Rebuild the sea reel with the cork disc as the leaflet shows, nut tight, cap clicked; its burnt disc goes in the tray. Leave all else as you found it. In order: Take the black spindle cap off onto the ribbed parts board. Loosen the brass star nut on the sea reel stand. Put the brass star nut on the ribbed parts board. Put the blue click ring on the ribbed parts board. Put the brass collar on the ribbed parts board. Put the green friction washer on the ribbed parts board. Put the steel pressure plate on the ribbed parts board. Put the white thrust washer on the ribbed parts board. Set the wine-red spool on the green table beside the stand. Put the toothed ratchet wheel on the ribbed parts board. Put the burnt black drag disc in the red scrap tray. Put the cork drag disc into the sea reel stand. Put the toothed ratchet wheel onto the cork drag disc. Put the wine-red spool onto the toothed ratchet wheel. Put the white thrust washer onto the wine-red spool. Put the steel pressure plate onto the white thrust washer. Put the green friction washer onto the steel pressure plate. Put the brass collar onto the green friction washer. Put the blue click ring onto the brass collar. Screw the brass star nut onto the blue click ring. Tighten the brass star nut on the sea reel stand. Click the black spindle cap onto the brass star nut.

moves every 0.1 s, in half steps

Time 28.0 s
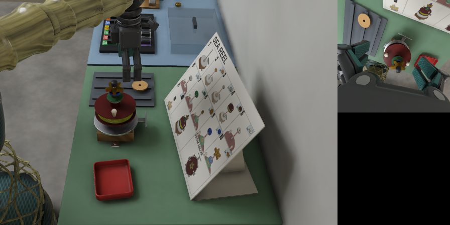C542 R479669480500600501518501402112e417599377

hold
R500494500
R500488500
R499476503
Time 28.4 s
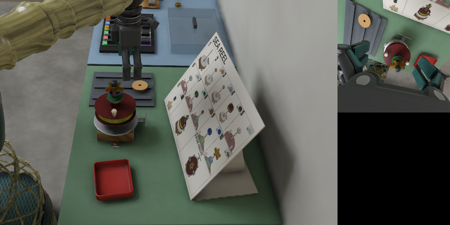C542 R479667479500600501518501402112e416598377

R499464503
R498464501
R500474500
R500486500
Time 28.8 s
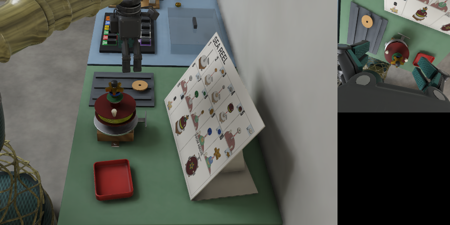C542 R479661480500600501518501402112e414596378

hold
hold
hold
R501500502
B500500495
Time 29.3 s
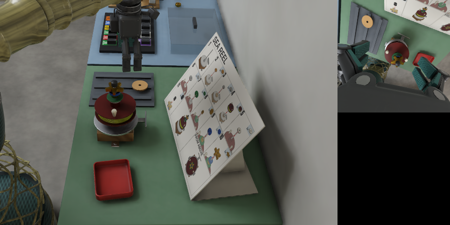C542 R479660480500600501518501402112e414596378

B500500484
B500500468
R498498496 B500500453
R498498495 B500500442
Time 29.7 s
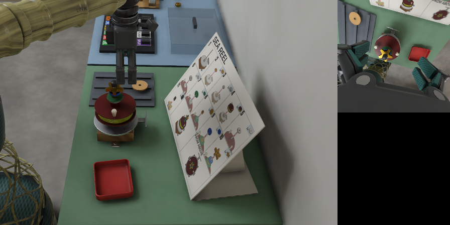C542 R477660462500600500507500400112e404596370

B500500435
B500500430
B500500432
B500500437
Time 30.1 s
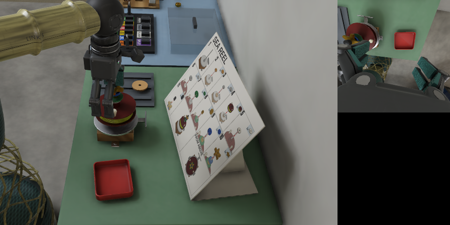C542 R468660430501600501487501401112e378596355

B500500445
B500500456
B500500471
R502500504 B500500487
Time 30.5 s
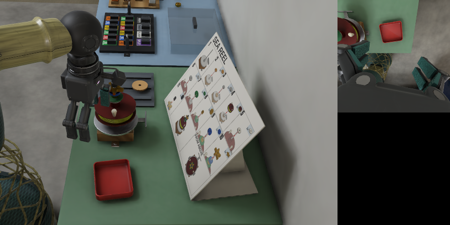C542 R460660413501600501475501403112e360596348

R503500507e506504499
R502500505
hold
hold
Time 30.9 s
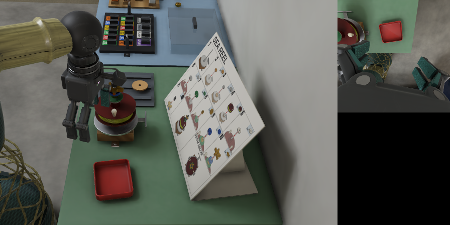C542 R461660413501600500475501403112e360597348

R500500500
hold
hold
hold
R502498514500498500497
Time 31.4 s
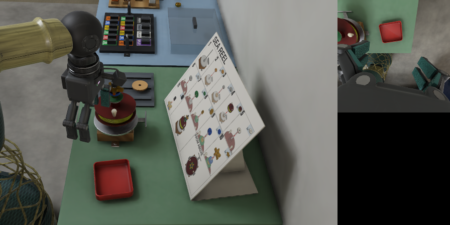C542 R461660413501600500475501403112e360597348

R504498529500496500487
R509496555500494500500
R512496578500490500486e538484542
R515496594500486500500e549484551
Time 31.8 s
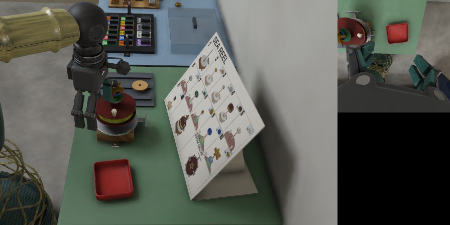C542 R463660424501600500480500402089e365594354

R516496602500484500482e552482558
R515496603500484500500e551484561
R515498605500482500487e551486563
R515500605500484500500e552488564
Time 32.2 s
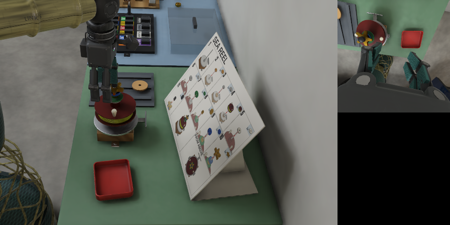C542 R466659447500600500493500400062e377590368

R516502602500488500491e549490566
R514504597502490499500e543492564
R513506584502492499497e538496556
R509504560502494499500
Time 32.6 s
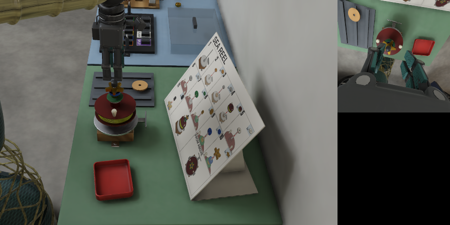C542 R469660468500600499501499400050e387588382

R505504537
R501502517502498499500
hold
hold
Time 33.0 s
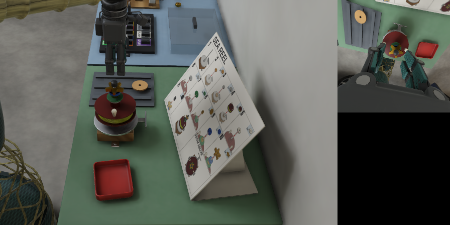C542 R470660473500600500503500400051e389588385

hold
hold
R498506496500500500492
R497516493500500500478
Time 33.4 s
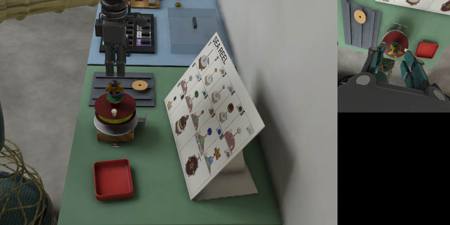C542 R470661472500600500503500400044e389588385

R493532490
R491542489e504510485
R494542492e510512487
R498538496
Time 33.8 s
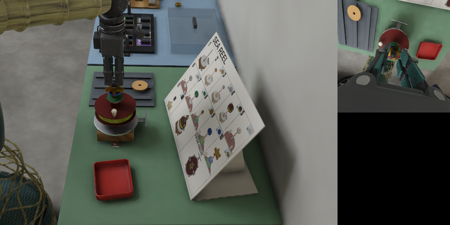C542 R469670470500600500503500400029e389590382

R500528500
R499516503
R498506501
hold
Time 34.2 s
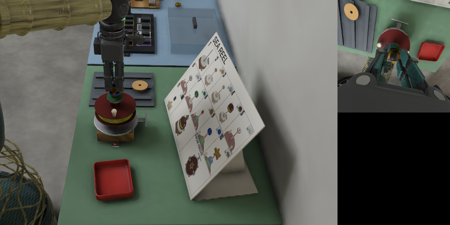C542 R468673470500600500503500400029e390591382

hold
R501500502500500500479
hold
hold
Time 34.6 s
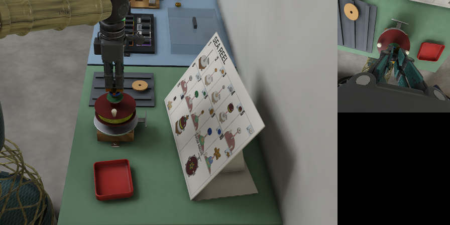C542 R469673470500600500503500400014e390591382

hold
R500498500
R500492500
R500484500
R500474500
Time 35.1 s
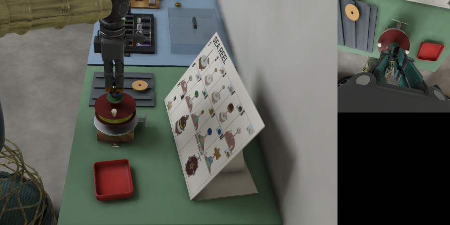C542 R469671470500600500503500400014e390590382

R498476501
R501476502
R502470504e496498502
R496462515e498494510
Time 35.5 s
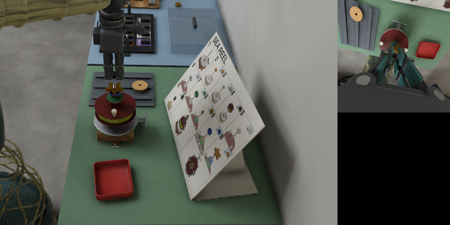C542 R469665471500600500503500400014e388589383

R490464533e499490522
R485482561e506486543
R482502582e514488557
R478524590e520492561
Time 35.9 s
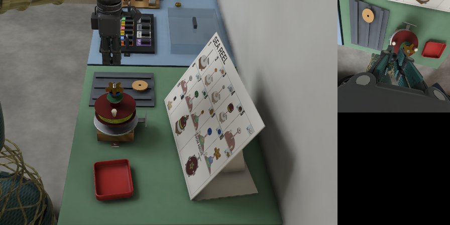C542 R465662485500600500503500400014e390587391

R477542587500498500500e525496561
R481560576e528502553
R486574563e531508545
R488586547e531514536
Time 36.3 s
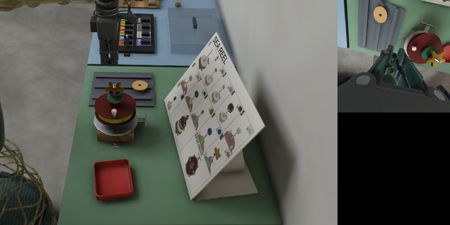C542 R461676500500600499503499400014e396587404

R490594533e533518529
R495598519
R498600510502498499500
R498592505e533524516
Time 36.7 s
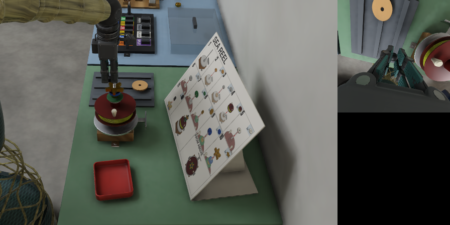C542 R460698504500600500504500400014e403591411

R498580501e531522510
R497556499
R497534499500500500500
R500514500
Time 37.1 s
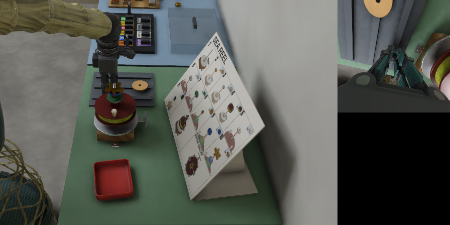C542 R460709504500600500504500400014e408594413

R500504500
R500500500
hold
hold
R500506500
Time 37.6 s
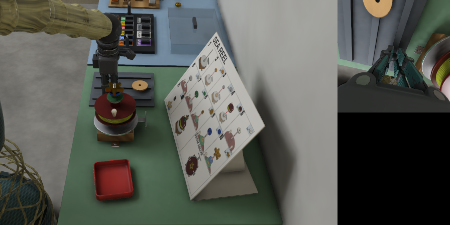C542 R460710504500600500504500400014e408594413

R500514500
R500516500
R500512500500500500514
R500506500
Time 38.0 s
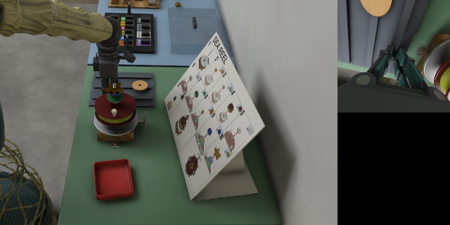C542 R460713504500600500504500400025e409595414

hold
hold
R500498500
R500488500
R498474501500502500500
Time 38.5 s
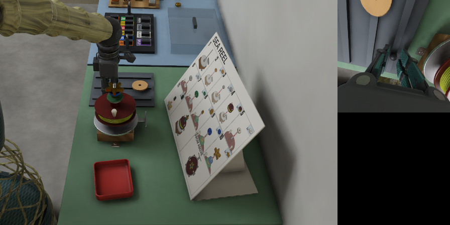C542 R460712504500600500504500400028e408595414

R498452501500514500500e479484492
R500430500500530500500e463472496
R501412497500548500500e446456506
R502404495500562500500e435450516
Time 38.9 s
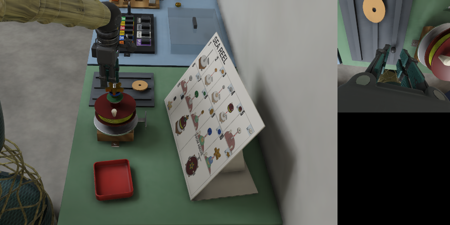C542 R460697504500600500482500402028e400588414

R503404488498572501500e427448519
R507404477498580501505e424450520
R511410465500584500500e423454519
R514420452500586500516e425458518
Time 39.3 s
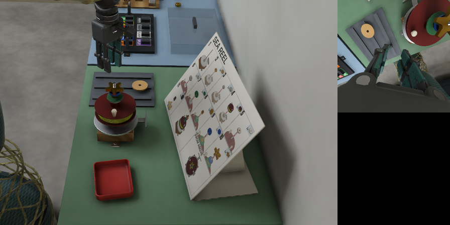C542 R462677499500600500431500428033e384577418

R519432435498584501500e432466515
R523448422498580501514e442474508
R525470417497572499500e453480503
R523488418497564499506
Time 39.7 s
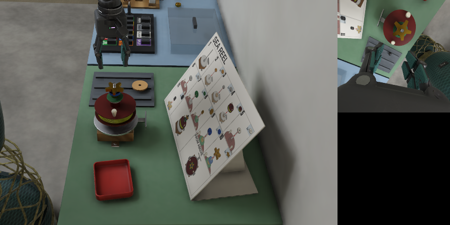C542 R466665483500600500402500481058e371571419

R518510436500558500500
R513530455500552500500
R508550474497540499500e501500528
R503558488497530499500
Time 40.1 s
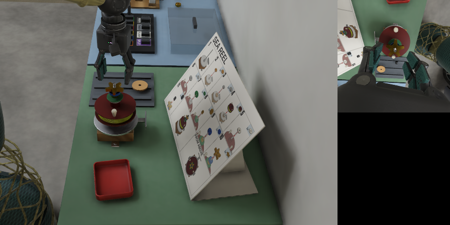C542 R469671472500600501402500520064e368570423

R500548496498516501500
R498528501
R500512500
R500504500
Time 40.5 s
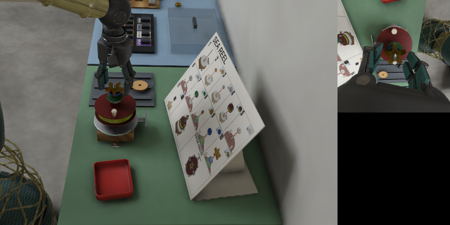C542 R469678472499600500404500527064e370571426

hold
hold
R500500500500500500476
hold
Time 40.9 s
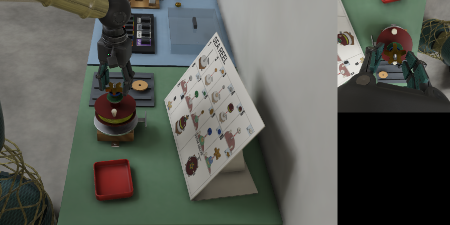C542 R469678472500600500404500527050e370571426

hold
hold
R499500503500496500500
R499500503500480500500
